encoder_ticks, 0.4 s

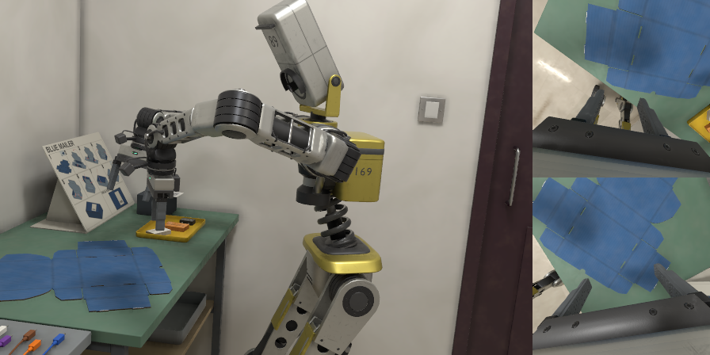R joints 90 41 -85 96 84 -77 -2, 523 -144 991, 25 18 -95, 82 -56 12, 110. L joints 114 29 -117 101 109 -68 72, 443 97 977, 2 -8 -100, 15 -99 8, 60. Torso joints 413. Base. Camera 457 1539 1376, -18 -96 -19, -98 17 7
3069,2516,1077,3136,3006,1167,2026,110,3343,2381,715,3194,3294,1274,2869,60,413,0,0,2048

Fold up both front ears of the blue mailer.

3100,2519,1030,3104,3082,1101,2263,110,3343,2382,718,3194,3294,1271,2869,60,411,0,0,2048
